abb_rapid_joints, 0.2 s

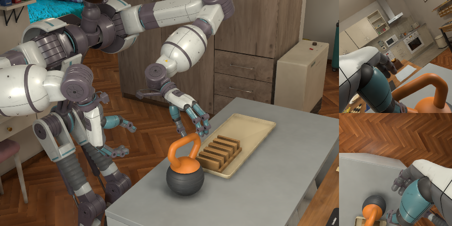R joints 140 89 -108 118 -73 81 -39, 569 -396 299, 32 78 -53, -19 -50 -85, 49, tips 21 23 153, 33 93 155, 9 93 154. L joints 129 18 -116 124 24 -77 113, 658 -143 224, 45 -12 -88, -86 22 -47, 81, tips 21 -8 153, 30 -108 155, 6 -109 154. Torso joints 479. Base. Camera 1369 -1358 1004, -49 75 -45, 84 54 -3
T_ROB_R: MoveAbsJ [140.1,88.9,-108.2,118.3,-72.6,81.0,-38.7], vmax, fine, tool0;
T_ROB_R: g_MoveTo 49.5;
T_ROB_R: Set_thumb [21.4,22.9,152.9];
T_ROB_R: Set_index [33.4,92.8,154.7];
T_ROB_R: Set_middle [8.8,92.8,154.4];
T_ROB_L: MoveAbsJ [129.1,17.8,-116.1,123.6,23.7,-77.0,113.0], vmax, fine, tool0;
T_ROB_L: g_MoveTo 80.6;
T_ROB_L: Set_thumb [20.9,-7.5,152.9];
T_ROB_L: Set_index [30.0,-108.4,154.5];
T_ROB_L: Set_middle [6.2,-108.6,154.0];
Set_torso [479.3];
Set_base [0.0,0.0,0.0];

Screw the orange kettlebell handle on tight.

T_ROB_R: g_MoveTo 49.3;
T_ROB_R: Set_thumb [21.5,22.6,152.9];
T_ROB_R: Set_middle [8.8,92.3,154.4];
T_ROB_L: MoveAbsJ [128.8,18.4,-116.2,122.6,23.4,-75.7,112.3], vmax, fine, tool0;
T_ROB_L: Set_thumb [21.0,-7.3,152.9];
T_ROB_L: Set_index [29.9,-108.9,154.5];
T_ROB_L: Set_middle [6.3,-108.8,154.0];
